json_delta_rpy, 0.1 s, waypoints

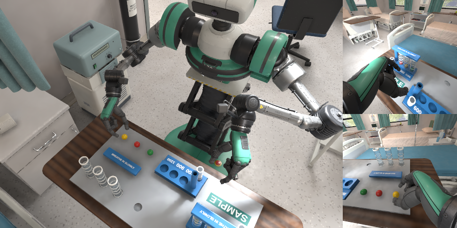R 523 -175 921, 14 64 -75, 98 -20 1, 21, tips 15 21 125, 15 72 125, 6 44 74, -10 40 66, -21 39 59. L 533 239 1035, 48 -34 -81, -59 -81 0, 36, tips 15 -11 124, 15 -82 126, 7 -43 74, -10 -40 66, -22 -39 60. Base. Camera 905 310 1742, -53 -34 -78, -54 84 0

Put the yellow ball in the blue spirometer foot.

{"right": {"position": {"x": 2.2, "y": 9.7, "z": -17.7}, "rotation": {"roll": 0.0, "pitch": -0.6, "yaw": -0.2}, "grip": 0.14, "thumb": {"thumb_x": -0.6, "thumb_y": 6.3, "thumb_z": 0.0}, "index": {"index_x": 0.0, "index_y": -4.0, "index_z": 0.0}, "middle": {"middle_x": -0.1, "middle_y": -0.8, "middle_z": 0.0}, "ring": {"ring_x": 0.0, "ring_y": 0.0, "ring_z": -1.1}, "little": {"little_x": -0.6, "little_y": 0.0, "little_z": 0.1}}, "left": {"position": {"x": 0.2, "y": -0.9, "z": 0.2}, "rotation": {"roll": -0.2, "pitch": -0.8, "yaw": 0.3}, "thumb": {"thumb_x": 0.5, "thumb_y": -0.2, "thumb_z": 0.0}, "index": {"index_x": 0.0, "index_y": 0.2, "index_z": 0.0}, "middle": {"middle_x": 0.0, "middle_y": 0.0, "middle_z": 0.1}, "ring": {"ring_x": -0.1, "ring_y": -0.1, "ring_z": -0.6}, "little": {"little_x": 0.1, "little_y": 0.5, "little_z": 0.2}}, "base": {"forward": -0.3, "left": 0.0, "turn_left": 0.0}}
